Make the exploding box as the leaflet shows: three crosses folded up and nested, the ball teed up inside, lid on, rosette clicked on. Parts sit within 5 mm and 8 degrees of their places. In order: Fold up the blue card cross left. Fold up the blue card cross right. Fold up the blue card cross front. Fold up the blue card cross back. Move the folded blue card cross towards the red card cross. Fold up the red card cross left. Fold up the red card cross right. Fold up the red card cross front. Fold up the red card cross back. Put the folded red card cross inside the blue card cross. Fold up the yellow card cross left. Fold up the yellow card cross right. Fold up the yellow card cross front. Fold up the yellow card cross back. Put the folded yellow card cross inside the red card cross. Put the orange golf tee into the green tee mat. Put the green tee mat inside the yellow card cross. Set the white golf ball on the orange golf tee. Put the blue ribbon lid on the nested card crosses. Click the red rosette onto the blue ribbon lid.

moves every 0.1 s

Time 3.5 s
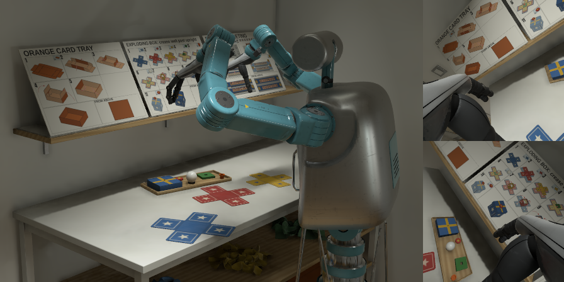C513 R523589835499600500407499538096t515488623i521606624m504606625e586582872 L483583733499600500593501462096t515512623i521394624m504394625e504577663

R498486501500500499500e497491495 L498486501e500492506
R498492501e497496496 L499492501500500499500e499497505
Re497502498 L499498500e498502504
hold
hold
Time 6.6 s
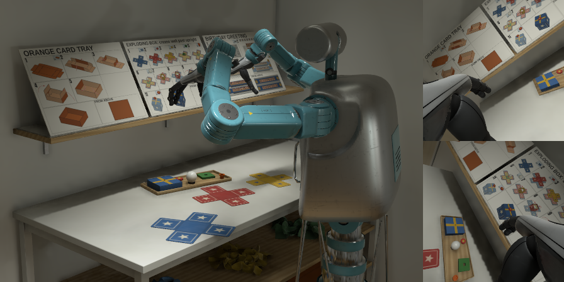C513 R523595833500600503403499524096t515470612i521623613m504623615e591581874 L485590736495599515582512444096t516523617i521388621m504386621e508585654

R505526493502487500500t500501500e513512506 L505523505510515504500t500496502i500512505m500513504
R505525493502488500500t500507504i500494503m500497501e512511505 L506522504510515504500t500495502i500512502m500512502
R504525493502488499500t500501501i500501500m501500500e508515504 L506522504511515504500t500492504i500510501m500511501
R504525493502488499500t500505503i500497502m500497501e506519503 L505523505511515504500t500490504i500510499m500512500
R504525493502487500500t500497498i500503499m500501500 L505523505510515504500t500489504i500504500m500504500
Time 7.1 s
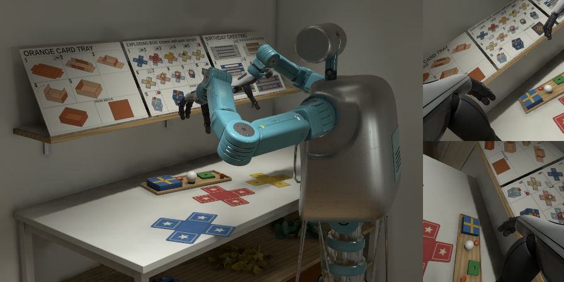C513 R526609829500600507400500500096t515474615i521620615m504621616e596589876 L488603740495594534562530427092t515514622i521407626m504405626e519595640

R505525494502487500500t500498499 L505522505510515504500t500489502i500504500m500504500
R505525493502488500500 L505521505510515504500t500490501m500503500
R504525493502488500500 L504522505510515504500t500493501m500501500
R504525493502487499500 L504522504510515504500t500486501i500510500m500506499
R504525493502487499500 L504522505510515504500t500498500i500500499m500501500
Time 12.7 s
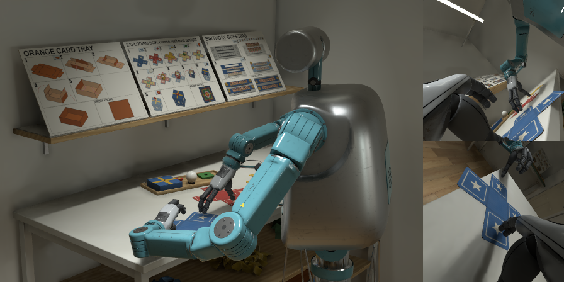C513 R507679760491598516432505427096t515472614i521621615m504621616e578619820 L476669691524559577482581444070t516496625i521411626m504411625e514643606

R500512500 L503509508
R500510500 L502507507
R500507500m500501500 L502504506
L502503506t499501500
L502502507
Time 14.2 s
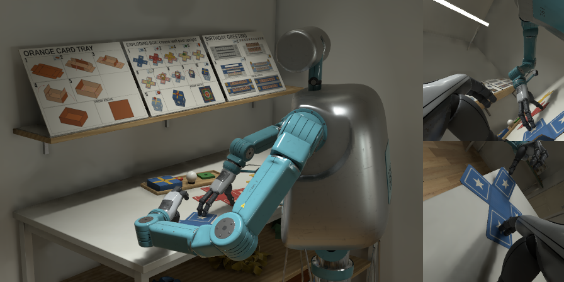C513 R507682760489598514431502427096t515472614i521621614m503623615e579620819 L479660699525555580484584447072t515498624i521411626m504411625e514643606

L506488521489501503500t500492500
Rm502499501 L507490524487500501500
L507492527485500499500
L507494528485501499500
L507496527486501498500t500503501
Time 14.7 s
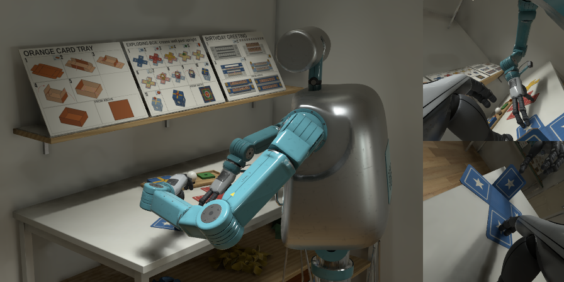C513 R507682760489598514431502427096t515472614i521621614m503623615e579620819 L482655710524575562481566427062t515488624i521411626m504411625e504635607

Ri501499501m503498501 L506499526487501498500t500506501
L506501525488501498500t500508501
L505503523491500497500t500510500
L504505520495500495500t500510500e491497517
Rm502497502 L503507516501500494500t500511500
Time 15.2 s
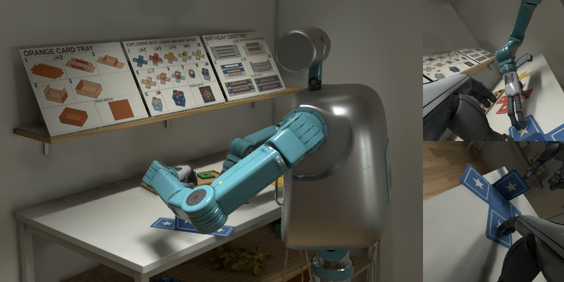C513 R506682760489598514431502427096t515472614i522622614m504623615e579620819 L485654722529584546483552416064t515489625i521411626m504411625e496630617

Ri500499501 L502508513506499493500t500512499
L503509511511497493500t500513499
L503510509514497494500t500514499
L502514507515497495500t500515499
L502519506515496495500t500516498
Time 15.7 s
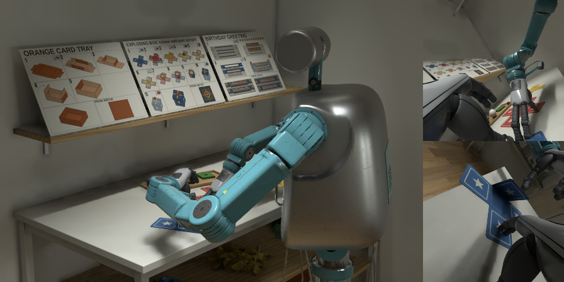C513 R506682760489598514431502427096t515472614i522621614m504623615e579620819 L487657729536569563492569428064t515490625i521411626m504411625e502640622

Rm502496502 L501523504512496496500t500517498
L500522503510497497500t500505499
L501521504506499498500t500495501
R502504501 L501519504t500492501
R502497501m502496501 L500511503t500493500
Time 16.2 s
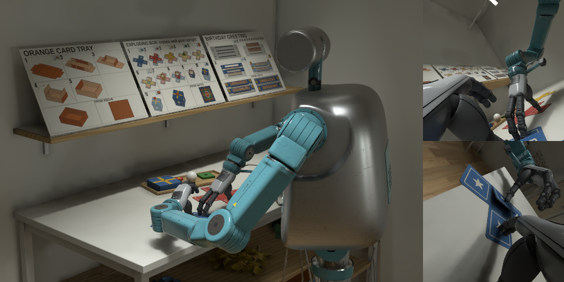C513 R506682760488598514431502427096t515472614i521621615m504623615e579620819 L487667731536557574499579439075t515501624i521411626m504411625e511649628

R502491500 L501505501
R500491500m501498500
Rm499502499
Ri500501499m498503499 Lt499502500
hold
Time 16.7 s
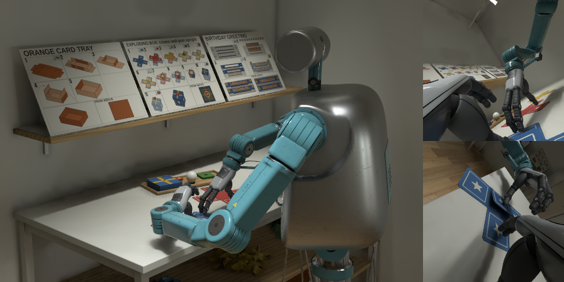C513 R507679760491598515432505427096t515472614i522621614m505621616e578619820 L488668731536557573499579439068t515494624i521411626m504411625e511650629

Lt499503501
hold
Lt499504500
hold
Lt499505499
hold
Lt499506499
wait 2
R498497499495497502500t500505503i500495504m500495504 L497494494500501501500t499512499i500495500m500495500e495495493
R497493498490495503500t500511507i500489508m500489508 L495486487500502503500t500519498i500489500m500489500
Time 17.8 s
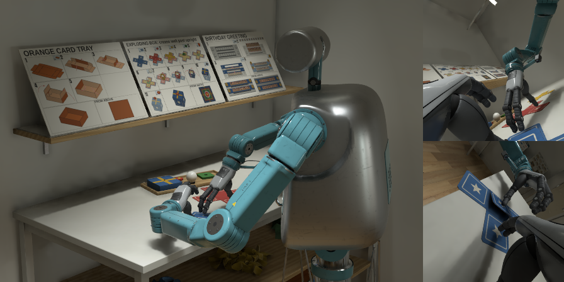C513 R506679759489599510434500425096t515475616i522619616m504619618e579619820 L487666730536558573497579439079t514502624i521408626m504408626e510649628

R497492498489494504500t500511507i500488508m500488508 L496483483497502507500t500518498i500488500m500484500
R497492498489494504500t500507504i500486507m500487506 L498486482494502512500t501514496i500484495m500483497
R497493499488494504500t500505502i500485505m500487503 L498492481492502514500t501511494i500483492m500483493
R496493499488495504500t500508503i500488503m500488501 L498496480491501515500t501511493i500483490m500486492
R496494499488495505500t500512503i500492501m500489500 L498496480490501515500t500509494i500488492m500489492
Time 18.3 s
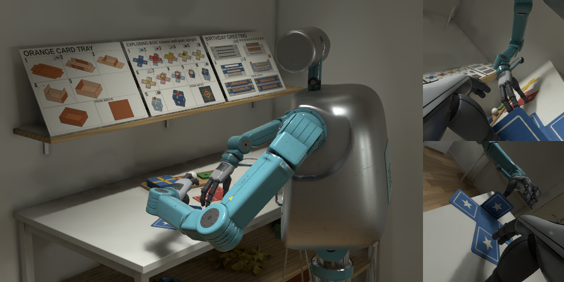C513 R504674757481597488443479421096t515488623i521598626m504599625e583615822 L485662719522574564478567429096t516524616i521383617m504383619e506642616

R497494499489494505500t500512502i500495500m500489500 L497496479489500513500t498506497m500494496
R497495500489494504500i500496500m500495500 L495496479490499509500t498503498m500497498
R496495500488494504500t500506500i500495500m500496500 L493496478492499505500t500501499e494481481
R496495499488494504500t500504500i500495500 L490494472491500504500t501500499
R496496499488495505500t500505500 L487493464489499505500
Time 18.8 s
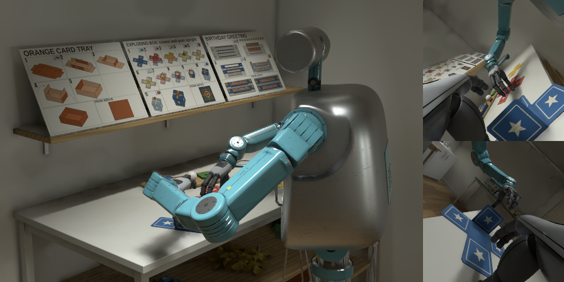C513 R502671757475590465454457422075t515501624i521590625m504590625e585618821 L480660705510587549470549418096t515528614i521379614m504378616e503631604

R497496500489495505500t500503500m500499500 L486494460487498507500
R497497500489494504500t501513500i499492500m500495500e499514493 L487497461486499507500
R496498500488494504500t500502500i500499500m500499500 L490508470485499507500
R495498500488494504500t500499500i500502500m500501500 L493520480484498508500
R496498501489494505500i500504500 L497529490484498508500
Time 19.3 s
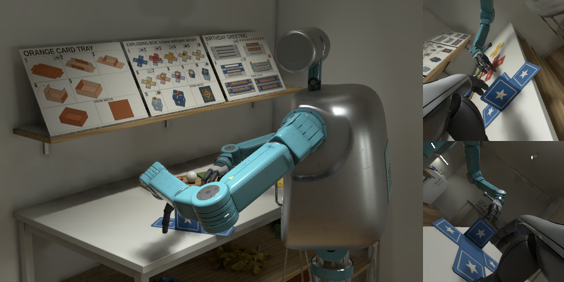C513 R500669756473578444467438429068t515506625i521588626m504589625e585627817 L474665688495597524468521408096t515528614i521379614m504378615e503621595

R496499501489495505500 L500533497485498508500
R496500500488495504500 L503532504486499507500
R496500501489494504500e490519484 L504527508488499506500
R496501501489494504500e489521481 L504520509491499505500
R496502501490495504500e488519481 L504513508494499504500
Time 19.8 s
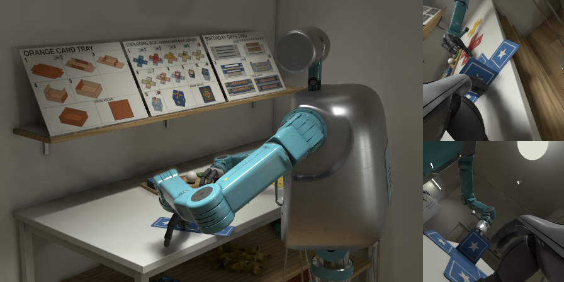C513 R498668756474562426480421442070t515504625i521589626m504590625e580637809 L475679690483599502469497405096t515528614i521379614m504378615e500624601

R498501500493497502500 L503506505497499502500
hold
L500500500
hold
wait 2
R499501501
